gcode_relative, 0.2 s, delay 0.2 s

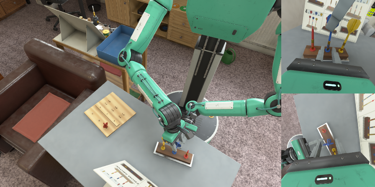R 595 -5 142, 9 33 -94, 96 -27 0, 48. L 561 -2 63, 96 -9 -26, -10 -100 0, 26. Base. Camera 992 -23 1012, -55 -23 -80, -39 92 0

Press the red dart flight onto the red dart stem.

T1 G91 G1 X0.1 Y-0.1 Z3.8
